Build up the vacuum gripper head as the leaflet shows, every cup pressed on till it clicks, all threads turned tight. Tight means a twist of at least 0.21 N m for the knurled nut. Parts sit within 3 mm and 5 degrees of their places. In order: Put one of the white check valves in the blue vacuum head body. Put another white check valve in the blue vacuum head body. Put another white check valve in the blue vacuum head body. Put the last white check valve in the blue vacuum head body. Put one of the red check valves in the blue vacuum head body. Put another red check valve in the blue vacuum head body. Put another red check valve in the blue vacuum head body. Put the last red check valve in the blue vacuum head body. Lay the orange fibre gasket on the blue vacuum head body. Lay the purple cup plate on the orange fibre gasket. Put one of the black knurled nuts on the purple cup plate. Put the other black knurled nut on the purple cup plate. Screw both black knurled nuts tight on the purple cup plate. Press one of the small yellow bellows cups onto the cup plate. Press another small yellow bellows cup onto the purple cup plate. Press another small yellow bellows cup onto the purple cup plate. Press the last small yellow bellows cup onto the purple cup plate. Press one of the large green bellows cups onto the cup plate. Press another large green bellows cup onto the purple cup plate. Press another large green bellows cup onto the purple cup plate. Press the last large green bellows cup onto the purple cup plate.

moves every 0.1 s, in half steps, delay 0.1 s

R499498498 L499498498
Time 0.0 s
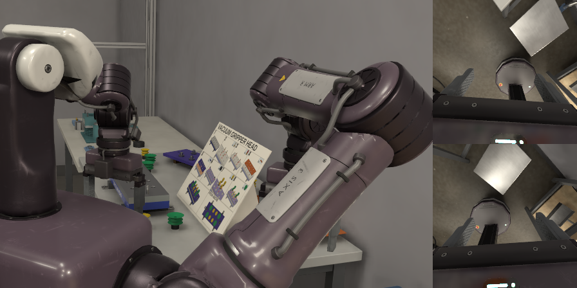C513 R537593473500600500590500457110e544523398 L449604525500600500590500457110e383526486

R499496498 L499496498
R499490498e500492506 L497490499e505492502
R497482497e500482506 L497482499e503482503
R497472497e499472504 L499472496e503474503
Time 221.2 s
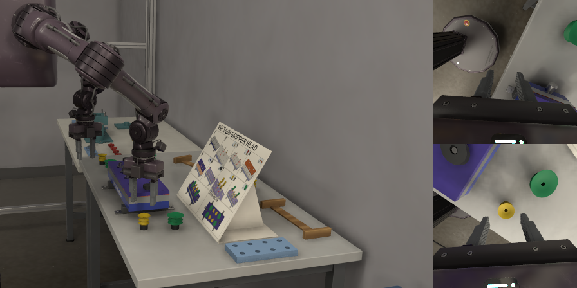C513 R451638639500600500591500458056e431531577 L385635744500600500578500563040e361527805

R500536500498500501500
R501548497
R501544497
R500538500
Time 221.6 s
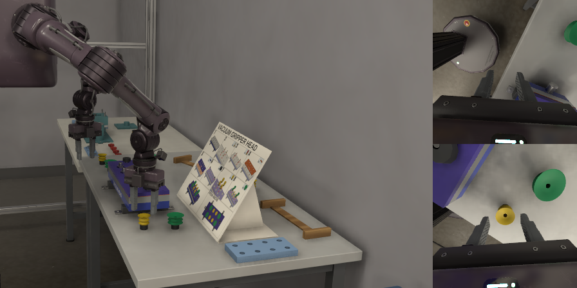C513 R452646639500600499591500458056e432534579 L385635745500600500578500563040e361527805

R497536499
R497524499
R497510499
hold
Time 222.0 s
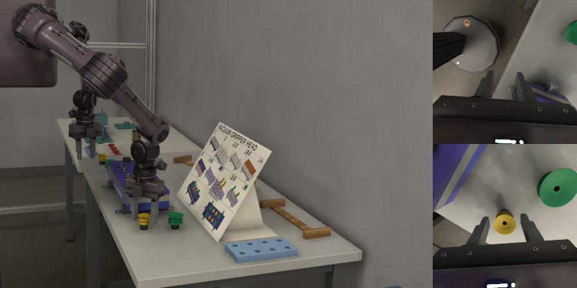C513 R452653638500600499591500458056e432538582 L385635744500600500578500563040e361527805

hold
R498498501500500500469
hold
hold
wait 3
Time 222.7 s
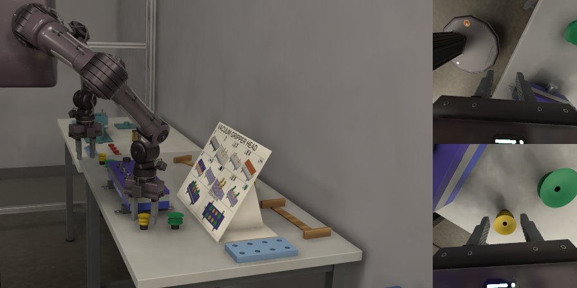C513 R452653638500600499591500458049e432538582 L385635745500600500578500563040e361527805

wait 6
R498498501
hold
hold
R498474501
R496448501
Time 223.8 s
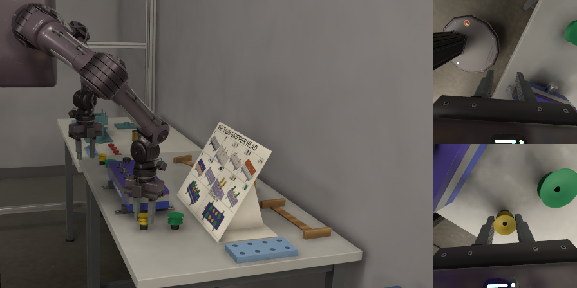C513 R451652639500600499591500458036e433538582 L385635745500600500578500563040e361527805

R494428508
R488416521e506470494
R484416544e519478510
R477426566e530494530
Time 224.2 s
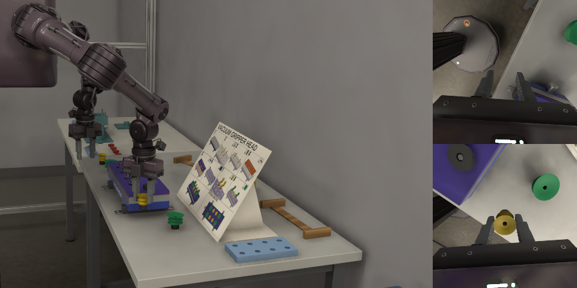C513 R450635642500600500591500458036e432532579 L385635744500600500578500563040e361527805

R470442581e542504551
R467456591e552500568
R466466595500500500500e557492588
R465474598e557480601
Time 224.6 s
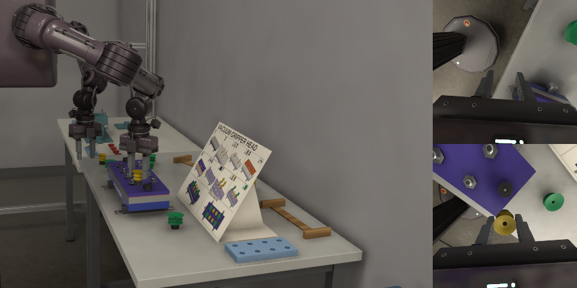C513 R444624661500600500591500458036e440531589 L385635745500600500578500563040e361527805

R462480596e553468613
R462486596e545458620
R464494596e530470619
R467502591e512500606 L497498499
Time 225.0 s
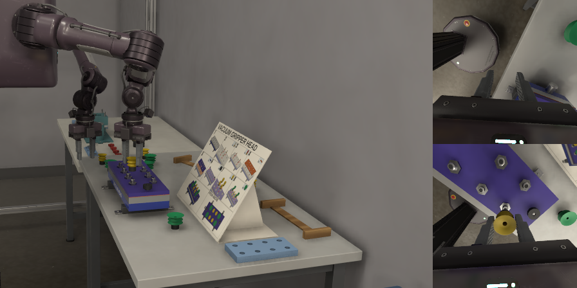C513 R436620682500600499591499458036e452525613 L385635745500600500578500563040e361527805

R473518567e502518576
R483530540e496524548
R493522515e497512522
Re499502504
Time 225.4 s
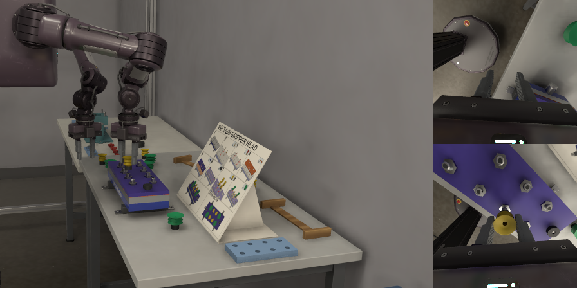C513 R431625696500600499591500458036e453527631 L385635745500600500578500563040e361527805

hold
hold
hold
hold
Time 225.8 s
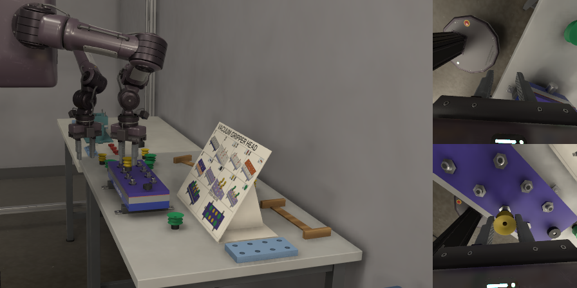C513 R431625696500600500591500458036e453527632 L385635745500600500578500563040e361527805

R497500499
R499502498
R501504497
R499506498
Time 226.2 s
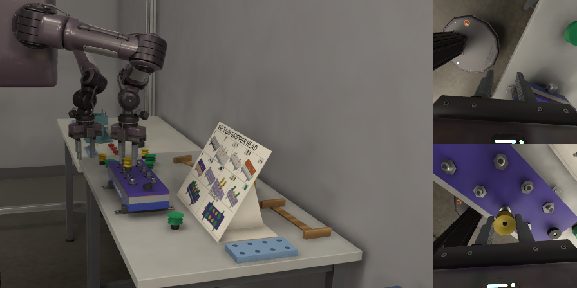C513 R431625696500600500591500458036e453527632 L385635745500600500578500563040e361527805

R497510499
R499510498
R499510496
R499510496
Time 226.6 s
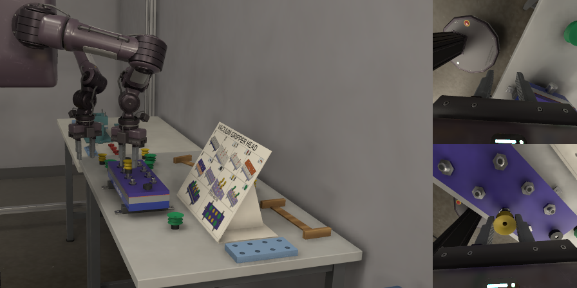C513 R432627696500600500591500458036e452528632 L385635745500600500578500563040e361527805

R497514497
R497520497
R496524495
R495528491
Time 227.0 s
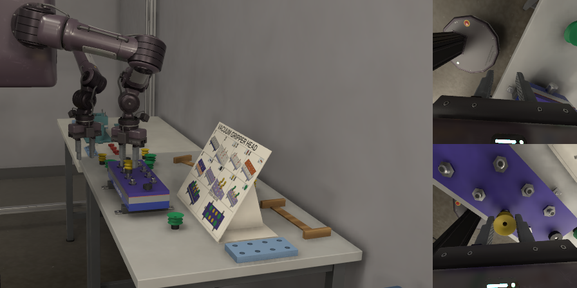C513 R432628697501600500591499458037e452529633 L384635745500600500578500563040e361527805

R493532487
R491534482
R493536479
hold
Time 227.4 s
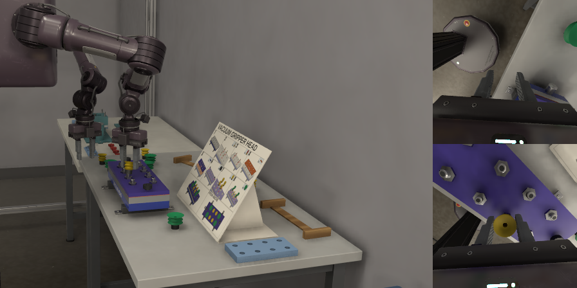C513 R432631697501600500591499459038e452530633 L384635745500600499578500563040e361527805

hold
hold
hold
R500502494
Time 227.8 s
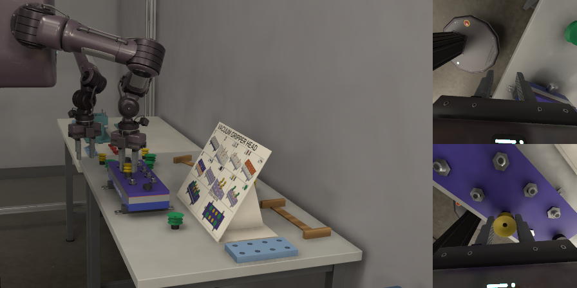C513 R431631696500600501591500458036e452531633 L384635744500600500578500563040e361527805

R500490494
R500488494
hold
hold
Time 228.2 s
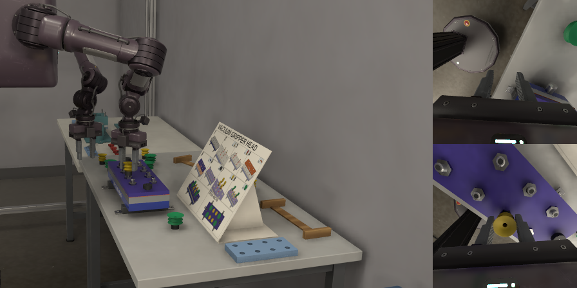C513 R431630697500600500591500458036e452530632 L385635745500600500578500563040e361527805

R498498494
hold
hold
hold
R499502496500500500511
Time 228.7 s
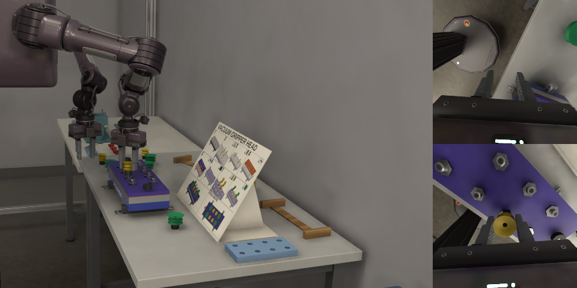C513 R431629696500600500591500458036e452530632 L385635745500600500578500563040e361527805

hold
hold
hold
R499500496
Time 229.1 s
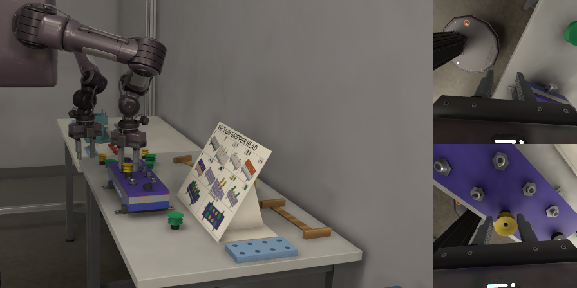C513 R431630696500600500591500458047e452530632 L385635745500600500578500563040e361527805

hold
hold
hold
R499498496
R499498496500500500478
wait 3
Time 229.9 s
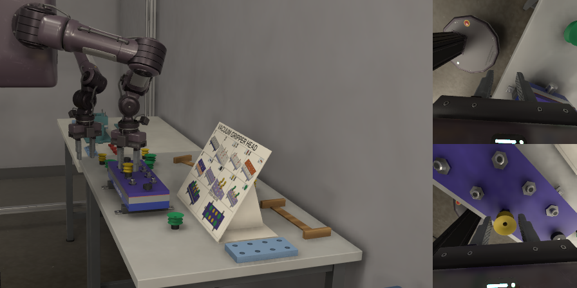C513 R431630696500600500591500458047e452530632 L385635745500600500578500563040e361527805

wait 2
R499500496
R499504496
R499510496
R497516497
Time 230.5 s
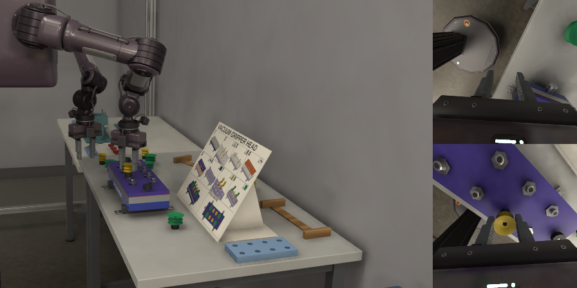C513 R431630696500600500591500458036e452530632 L385635745500600500578500563040e361527805

R499520496
R499522496
hold
hold
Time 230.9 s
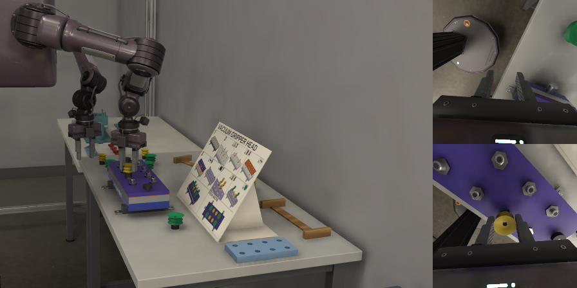C513 R431630696500600500591500458036e452531632 L384635745500600500578500563040e361527805

R499510496
R499500496500500500511
hold
R497498497
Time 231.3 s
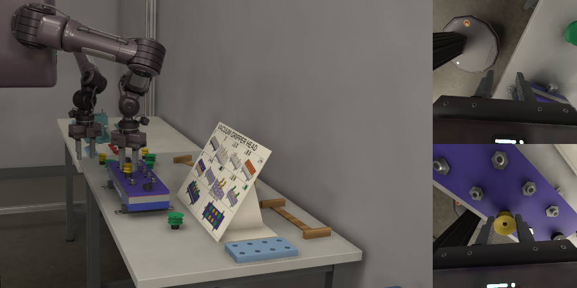C513 R431630696500600500591500458036e452531632 L385635745500600500578500563040e361527805

hold
R497494497 L497498503500498500516
R499468496 L499500532500492500500
R498442494e507464495 L502500565500486500500
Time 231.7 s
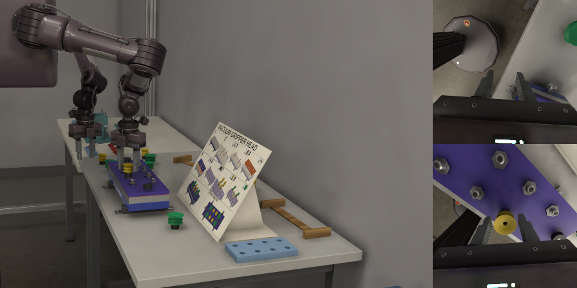C513 R431630696500600500591500458047e452531632 L385635745500600500578500563040e360527805

R489438481e509444490 L504500588500482500500
R478448457e508448474 L504498600500480500500e415482511
R466462429e501470444 L504498605502478499500
R458474411e496484429 L504498605502476499500
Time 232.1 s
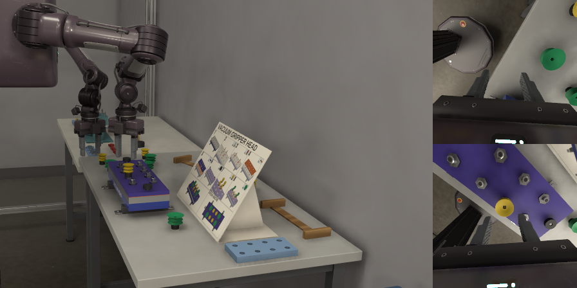C513 R429618691500600500591500458047e454520628 L386635764500600499569500573056e343522809

R460482412 L507498604500476500500
R468486429 L507500604500478500500
R482492462 L506502606502478499500
R494498489 L504504605502478499500
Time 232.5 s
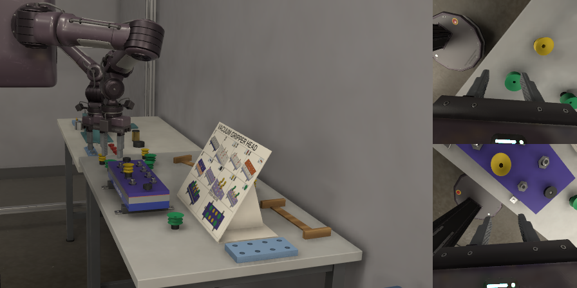C513 R421613673500600501591500458047e452518612 L387635788500600499554500584056e332519808

L503510592500480500500
L502514571500486500500
L502506535502492499500
L500498506
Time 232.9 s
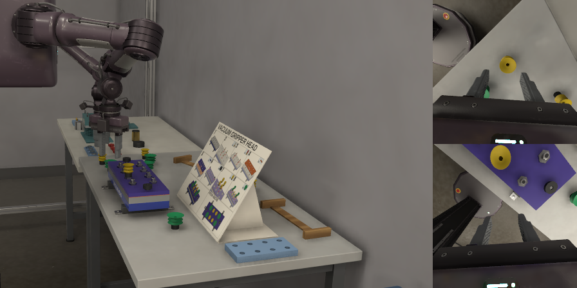C513 R420613673500600500591500458047e452518612 L388638808500600499542501591056e331519808

hold
L497498497
hold
hold
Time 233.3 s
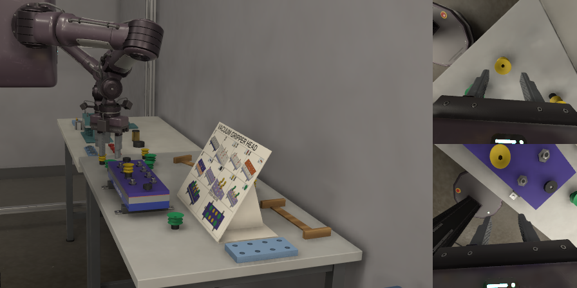C513 R420613672500600500591500458047e452518611 L388638809500600500541500591056e331519808

R499500498
L497498497
L497498497
R499500496
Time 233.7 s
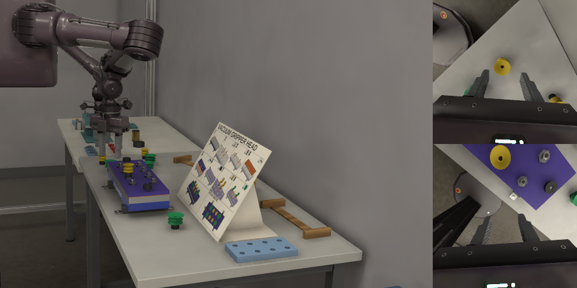C513 R420613672500600500591500458047e452518611 L387638810500600500541500591056e331519808

hold
hold
L500524494500502500500
L502548489498504501500
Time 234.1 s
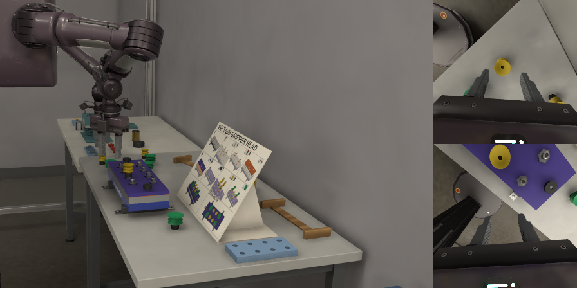C513 R420613672500600500591500458047e452518611 L387639810500600500541500591056e331519808

L502548489
L500540494
L499536496
L497530497
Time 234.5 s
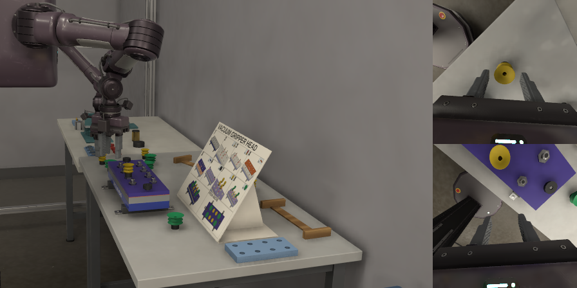C513 R421613672500600500591500458047e452518611 L388649809500600499542501591056e337523808

L497516497
L499504496
hold
L499498498502500499469
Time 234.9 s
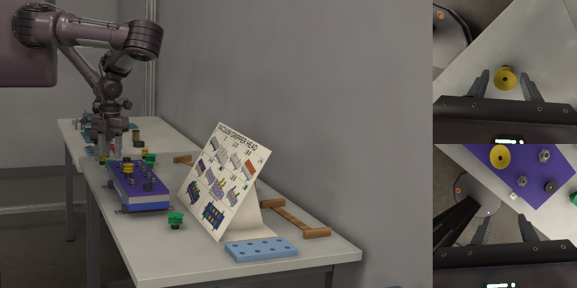C513 R420613672500600500591500458047e452518611 L388653808500600499542501591056e340525808

hold
L499498498500500500500
hold
hold
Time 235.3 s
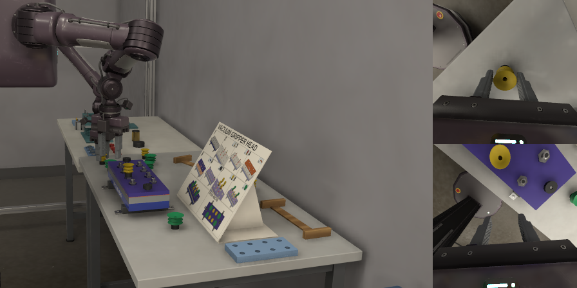C513 R420613672500600500591500458047e452518611 L388653808500600500542500591037e340525808

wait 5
L499496496
L499494496
hold
hold
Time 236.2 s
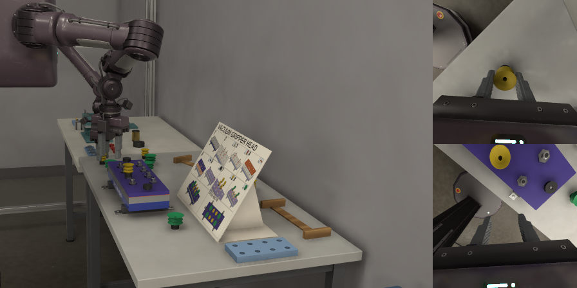C513 R420613672500600500591500458047e452518611 L388653808500600500542500591037e340525808

hold
L499474498
L500450494
L505440477
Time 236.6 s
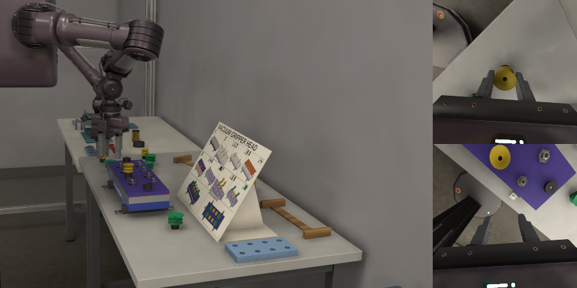C513 R421613672500600500591500458047e452518611 L388649808500600500542500591037e338524808

L514440455
L526446431e511486502
L532454412
L536460404
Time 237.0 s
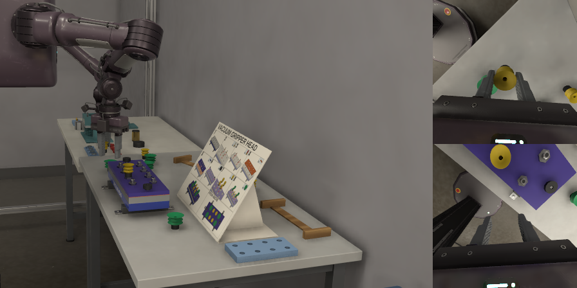C513 R420613672500600500591500458047e452518611 L392637797500600500542500591037e335520809

L533466403
L535470402
L535472401
L535474401e584506487
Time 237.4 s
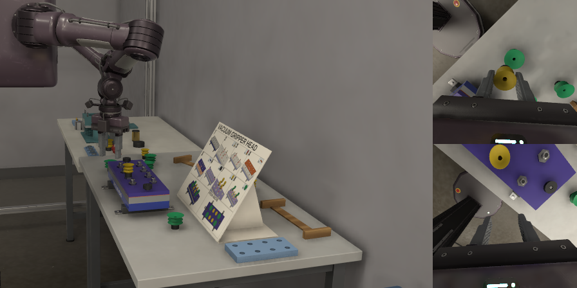C513 R421613672500600500591500458047e452518611 L401629775500600500542500591037e345520809

L536474400e591502482
L536476400
L536478398
L536480398
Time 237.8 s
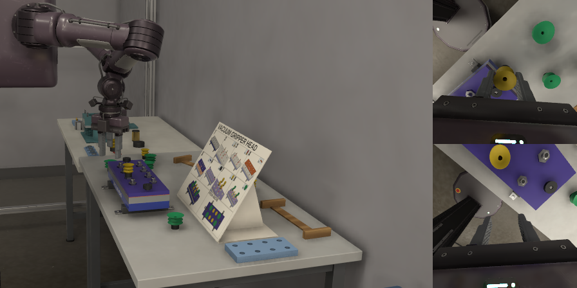C513 R421613672500600500591500458047e452518612 L409624753500600500542500591037e364522805

L536480398
L536484398
L536488400e591498429
L536494400e589486422
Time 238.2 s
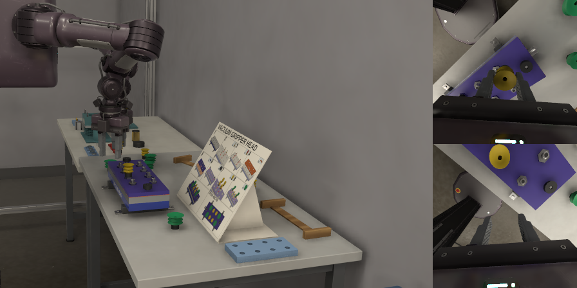C513 R421613672500600500591500458047e452518612 L418621731500600500542500591037e384525794

L534502405e575500418
L525518427e549516436
L515528454
L505518479
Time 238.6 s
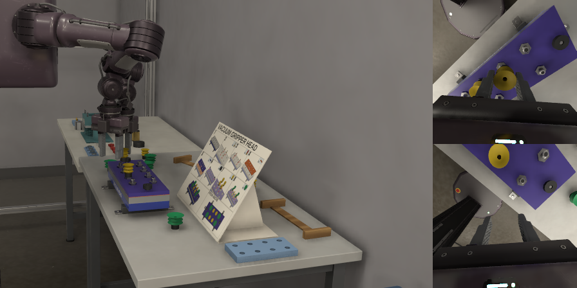C513 R421613672500600500591500458047e452518612 L425623713500600500542500591037e401525777

hold
hold
hold
hold
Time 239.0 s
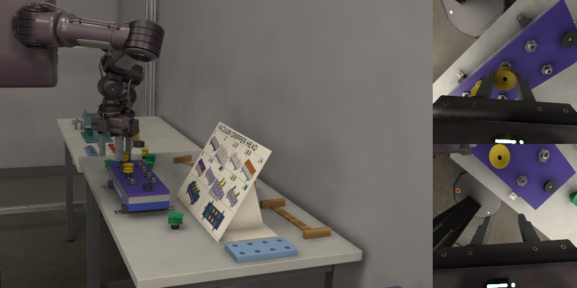C513 R421613672500600500591500458047e452518612 L426625711500600500542500591037e402527775

hold
L498500501
L499500503
hold
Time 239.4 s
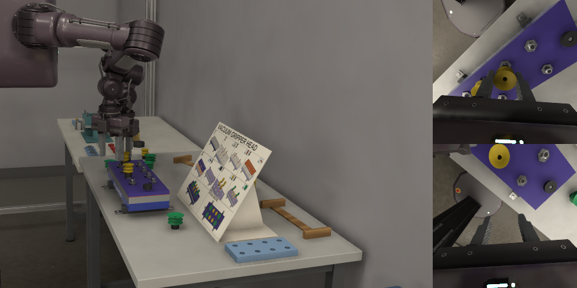C513 R421613672500600500591500458047e452518611 L426625711500600500542500591037e402527775

hold
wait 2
L498502501
L498504501
L497508499
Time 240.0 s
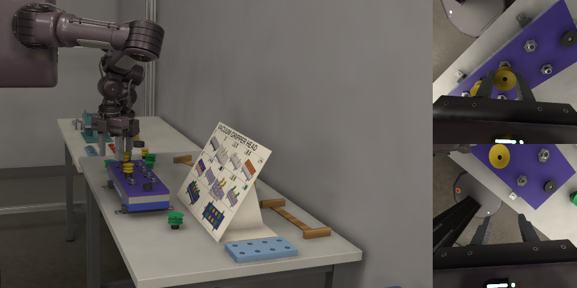C513 R421613672500600500591500458047e452518611 L426625711500600500542500591037e402527775

L496510499
L496510501
L498510501
L498510501
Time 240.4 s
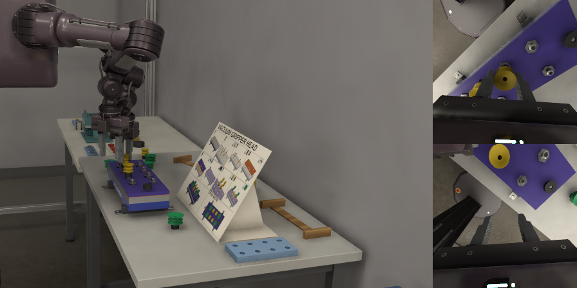C513 R421613672500600500591500458047e452518611 L426627711500600500542500591037e402528774

L496510501
L497508499
L497508499
L498510501
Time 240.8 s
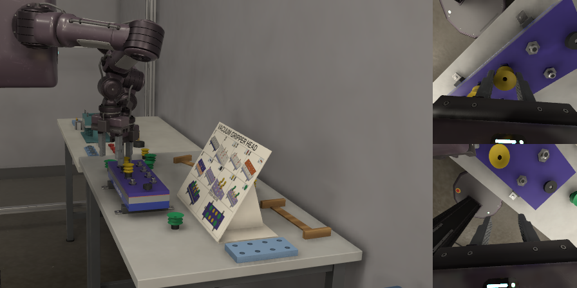C513 R421613672500600500591500458047e452518611 L426630711500600500542500591037e402529774

L498510501
L498514501
L498520501
L498522501
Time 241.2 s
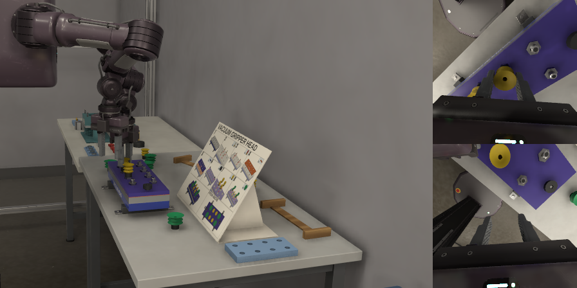C513 R420613672500600500591500458047e452518612 L426630711500600500542500591037e402530774

hold
hold
L498510501
L496500501500500500511
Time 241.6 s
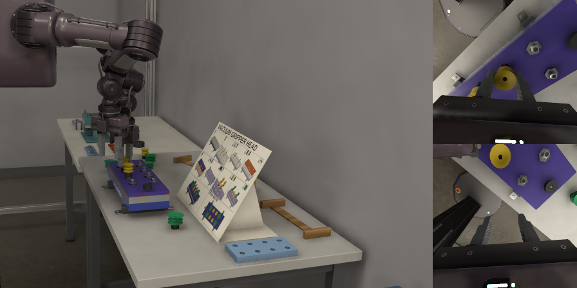C513 R420613672500600500591500458047e452518612 L426631711500600500542500591037e402530773

L498498501
hold
hold
hold
